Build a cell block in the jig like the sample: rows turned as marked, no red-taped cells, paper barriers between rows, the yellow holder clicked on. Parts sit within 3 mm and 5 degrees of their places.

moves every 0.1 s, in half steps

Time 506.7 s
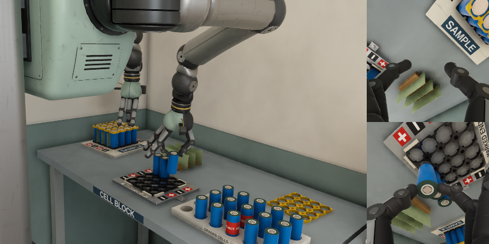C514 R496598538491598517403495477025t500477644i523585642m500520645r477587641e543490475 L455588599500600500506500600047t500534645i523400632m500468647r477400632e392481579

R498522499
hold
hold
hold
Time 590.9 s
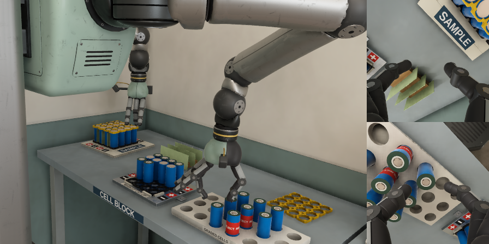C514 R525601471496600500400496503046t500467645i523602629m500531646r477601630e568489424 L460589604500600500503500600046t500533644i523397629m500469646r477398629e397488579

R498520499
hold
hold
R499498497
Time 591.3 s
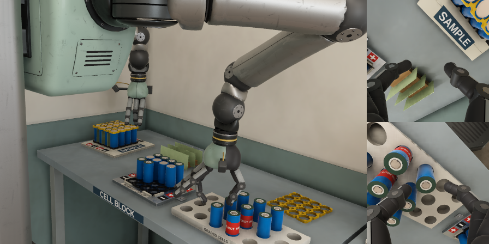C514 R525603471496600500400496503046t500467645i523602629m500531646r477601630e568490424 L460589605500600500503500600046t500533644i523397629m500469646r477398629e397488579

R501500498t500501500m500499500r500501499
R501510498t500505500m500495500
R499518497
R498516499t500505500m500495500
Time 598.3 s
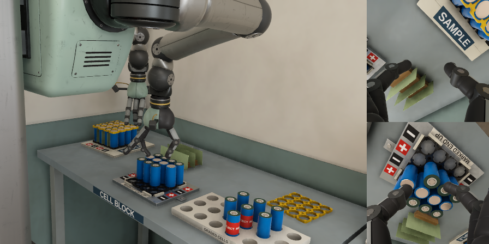C514 R486593526500600506400499508045t500468644i523594636m500530646r477594637e539492479 L459589605500600500503500600046t500533644i523397629m500469646r477398629e397488579

R575488429496498502500i500505496r500505496e565480437 Le506502499
R578500427496498502500r500504497
R576502428496498502500i500504497r500504497
R575502429497496501500i500504496r500504497
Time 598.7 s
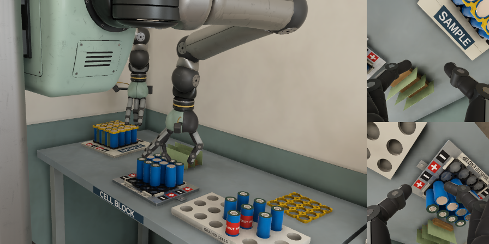C514 R503592510498600504400498507046t500467644i523598633m500531647r477598633e553489463 L460589605500600500504500600046t500533644i523397629m500469646r477398629e397488579

R577502429497496501500i500504496r500504496
R576502428496496502500e546490415
R577504426e541488412
R577504429497498501500e533488412
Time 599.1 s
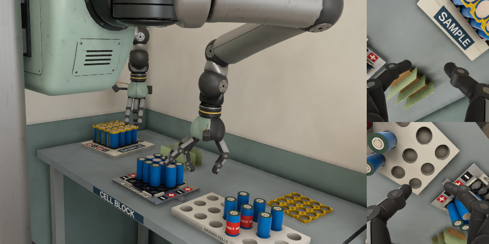C514 R520593495497600502400497504046t500467644i523602629m500531647r477602630e564486443 L460589605500600500503500600046t500533644i523397629m500469646r477398629e397488579

R575504429497498501500
R565514440
R547534454
R528544471498500499500
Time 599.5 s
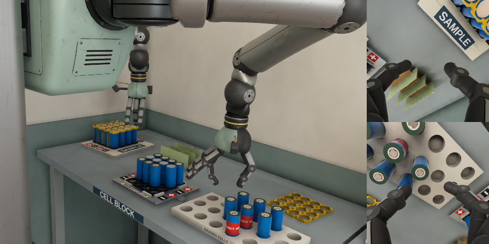C514 R534597482496600501400496503046t500467644i523602629m500531647r477602629e568487426 L460588604500600500503500600046t500533644i523397629m500469646r477398629e397488579

R513542487
R502528497
R498510499
hold
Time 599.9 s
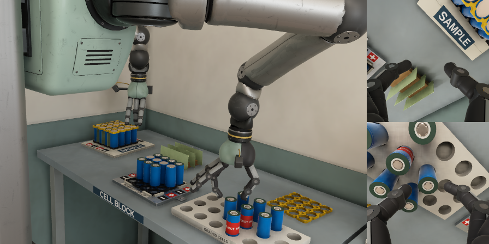C514 R536603481497600500400497503046t500467644i523602629m500531647r477602629e568491426 L460589605500600500503500600046t500533644i523397629m500469646r477398629e397488579

hold
hold
R498508499t500503501m500496500
R497516501t500504501m500495500
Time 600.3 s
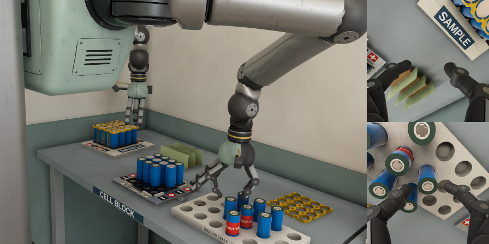C514 R536604480497600500400497503045t500468645i523602629m500530647r477602629e568492426 L460588605500600500503500600046t500533644i523397629m500469646r477398629e397488579

R497514501t500504500m500495500
R498508499t500505500m500495500
Rt500506500m500495500
Rm500495500
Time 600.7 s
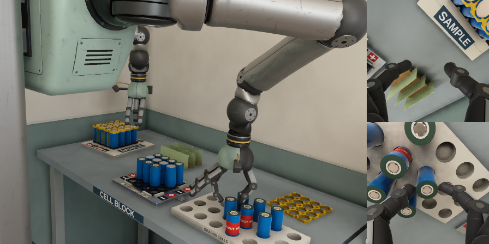C514 R535607481497600500400497503033t500473645i523602629m500524647r477602629e568493427 L460589605500600500503500600046t500533644i523397629m500469646r477398629e397488579

Rt500505500m500495500
Rt500501500m500495500
Rt500506498i500499501m500492497r500499501
Rt500516494i500496503m500477490r500496503
Rt500525489i500494505m500466482r500494505
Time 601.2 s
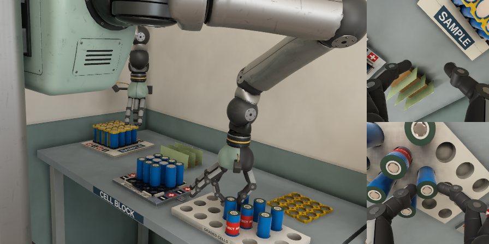C514 R535607481497600500400497503026t500476645i523600631m500520646r477600631e568493426 L460589605500600500503500600046t500533644i523397629m500469646r477398629e397488579

Rt500527488i500494505m500464480r500494505
R499496497i500494505m500464481r500494505
R498490499i500494505r500493505
R498468499i500493505r500493504
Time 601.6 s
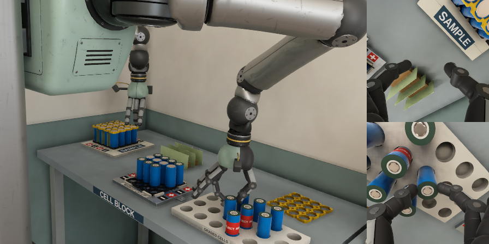C514 R535605481496600500400496503025t500477644i523593637m500520646r477592637e568493426 L460589605500600500503500600046t500533644i523397629m500469646r477398629e397488579

R498444499i500493504r500493504e503464495
R498418499i500493504r500493504e503450488 Le506506502
R494404501i500493504r500494504e502444487
R476412518502500501500i500493504r500494503
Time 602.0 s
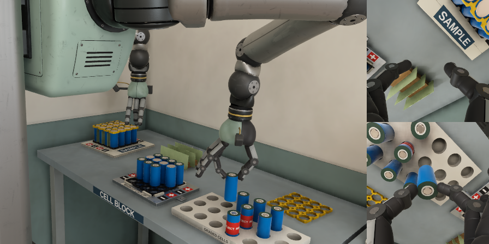C514 R534587481497600501400497503025t500477644i523585642m500520646r477585642e568483423 L460588605500600500503500600046t500533644i523397629m500469646r477398629e397488579

R452434533504498501500i500493504r500494503
R432464549507498500500i500494503r500494503
R423488560509500501500
R415498564510500499500e476508589
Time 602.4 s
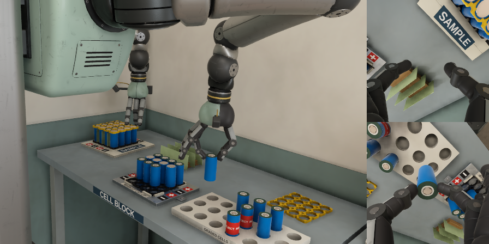C514 R520581493497600506400496502025t500477644i523578645m500520646r477578645e566480434 L460589605500600500503500600046t500533644i523397629m500469646r477398629e397488579

R415500561512500500500e468506589
R416498560512500500500e467506584
R418498561512500500500e465510580
R418500561511500502500e459512578
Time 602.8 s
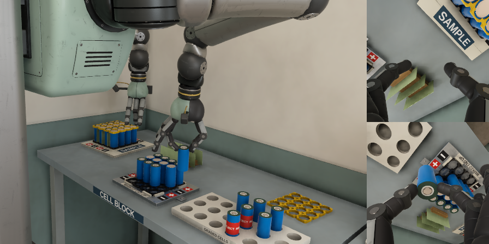C514 R501581507497599514400496502025t500477644i523578645m500520646r477578645e558481454 L460589605500600500503500600046t500533644i523397629m500469646r477398629e397488579

R421506559509498501500
R438528551507498500500
R455556540
R479568522
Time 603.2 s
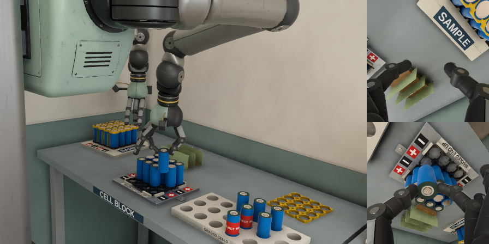C514 R488590519496598518400496501025t500477644i523578645m500520646r477578645e549488469 L460589605500600500503500600046t500533644i523397629m500469646r477398629e397489579

R495568511
R503554502e491532506
R502538501e491520506
R500518500e496512502
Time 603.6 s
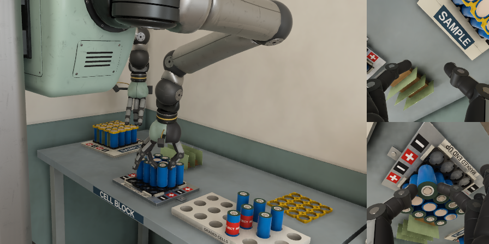C514 R488601520496598518400496501025t500477644i523578645m500520646r477578645e546495471 L460589605500600500503500600046t500533644i523397629m500469646r477398629e397488579

Re501506498
hold
hold
R501504503503500499500
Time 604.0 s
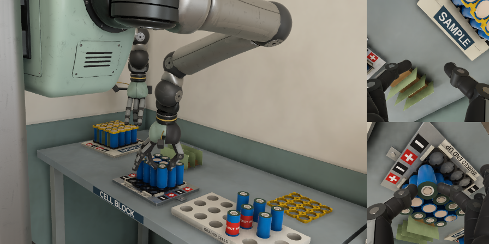C514 R488602521496598519400496501025t500477644i523578645m500520646r477578645e546496471 L460589605500600500503500600046t500533644i523397629m500469646r477398629e397488579

R502510508
R501510506
R501506498
hold
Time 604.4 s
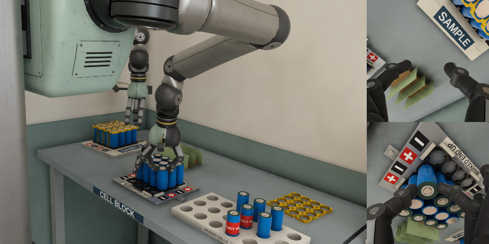C514 R488604522496598519400496501025t500477644i523578645m500520646r477578645e546498471 L460589605500600500503500600046t500533644i523397629m500469646r477398629e397488579

R500498493
R501498496497500501500
R500500500490500501500
R500500507486500500500
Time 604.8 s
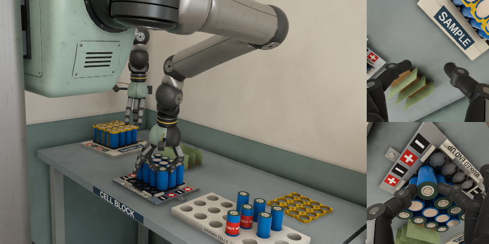C514 R488604522496599514400496501025t500477644i523578645m500520646r477578645e545498472 L460589605500600500503500600046t500533644i523397629m500469646r477398629e397488579

R500500512483500501500
R500500507488500500500
hold
hold
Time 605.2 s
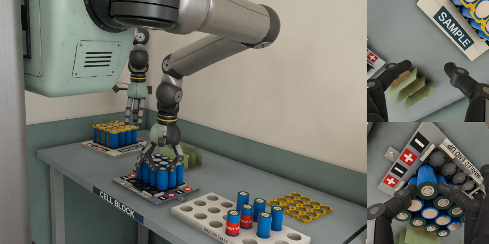C514 R488605524496600507400496501025t500477644i523578645m500520646r477578645e541498476 L460589605500600500503500600046t500533644i523397629m500469646r477398629e397489579

hold
hold
R498498499t500519493m500471487
Rt500507498m500489497
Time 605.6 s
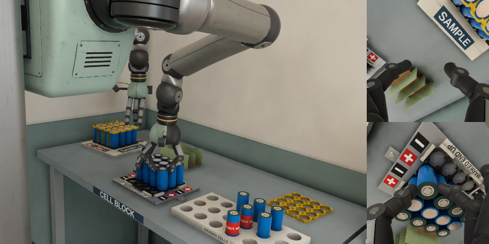C514 R488605524496600508400496501025t500477644i523578645m500520646r477578645e541498476 L460589605500600500503500600046t500533644i523397629m500469646r477398629e397488579

R497498498t500499500m500500501
R498496496m500501500
R498492496t500499500
R501482496m500500499
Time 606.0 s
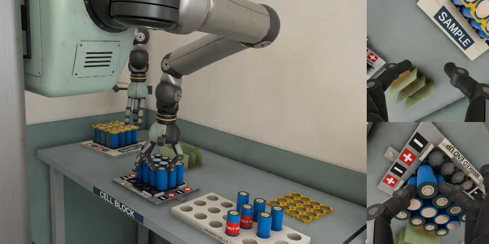C514 R488604523496600508400496501029t500475644i523578645m500522647r477578645e541498476 L460589605500600500503500600046t500533644i523397629m500469646r477398629e397488579

R503460495t500497500m500502499
R513444492t500493500i500508496m500507500r500508496
R541448474497500501500t500492500i500514492m500509500r500516491
R569462456i500519488r500517490
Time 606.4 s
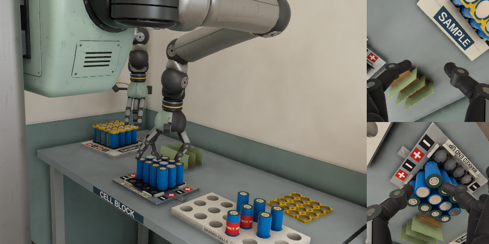C514 R492594521496600507400496501039t500470644i523584642m500527646r477585642e545491472 L460589605500600500503500600046t500533644i523397629m500469646r477398629e397488579

R588480445496502499500i500513491r500515490e556474436
R594496440i500511492r500510492e553478429
R595502442496500499500i500507495r500507494
R594502444496500499500i500505496
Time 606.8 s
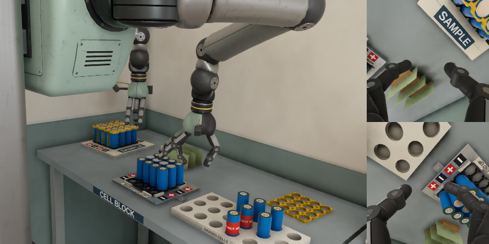C514 R515592508496600504400496502046t500467644i523602630m500531646r477600631e557486456 L460589605500600500504500600046t500533644i523397629m500469646r477398629e397488579

R592502443496500499500r500503498
R593502441496500499500
R592504443496502499500
R590508446i500502498e521490435
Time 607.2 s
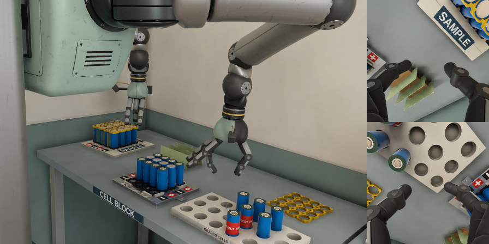C514 R535593496496600501400496503046t500467644i523601631m500531646r477603629e565485438 L460589605500600500503500600046t500533644i523397629m500469646r477398629e397488579

R573522454498500499500e514498452
R552538467e509516472
R526544481
R509538494
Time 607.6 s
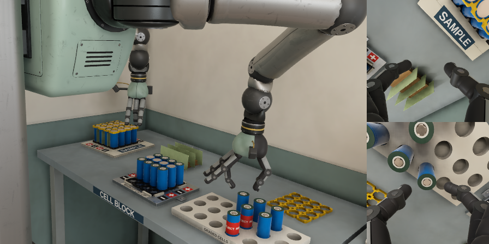C514 R545601490496600500400496503046t500467644i523601631m500531646r477603629e567487430 L460589605500600500503500600046t500533644i523397629m500469646r477398629e397488579

R499522497
hold
hold
hold
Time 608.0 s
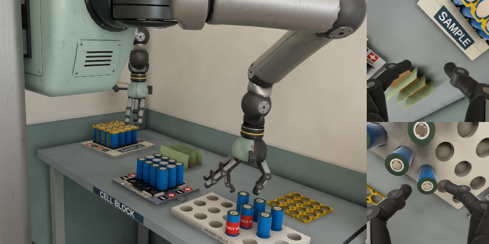C514 R545603490496600500400496503046t500467644i523601631m500531646r477603629e567489431 L460589605500600500503500600046t500533644i523397629m500469646r477398629e397488579

R498508499t500501500i500502498m500499500 L500494486496500495500
R498516499t500504500m500496500 L500492474491500492500
R498514499 L498490466486500489500
R497506501t500504500i500502498m500496500 L500488460484500485500
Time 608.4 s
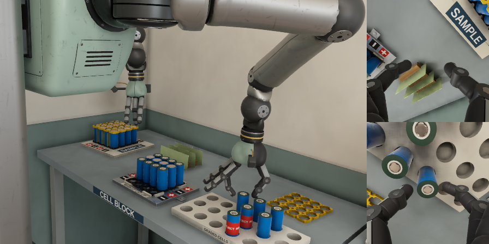C514 R545606490496600500400496503040t500470644i523601631m500528646r477603629e567491432 L460587599507599492504508600046t500533644i523397629m500469646r477398629e392489579

Rt500504500m500496500 L500486460482500484500
Rt500504500m500496500 L500488460480502482500
Rt500504500m500496500 L501488462479502481500
Rt500504500m500496500 L500490464479500481500
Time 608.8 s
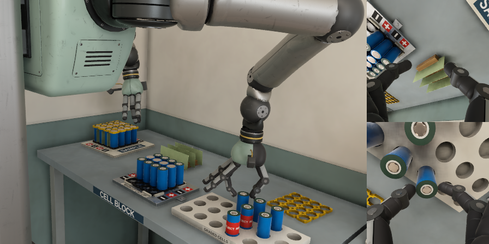C514 R545606490497600500400496503033t500473644i523600631m500524646r477603629e567491432 L461585591518596479506520598046t500533644i523397629m500469646r477398629e383490578

Rt500504500m500496500 L500490467481500481500
Rt500501500m500496500 L498490466480500482500
Rt500503499m500494498 L500490467480500482500
Rt500513496i500499500m500480492r500497502 L499492468480500482500
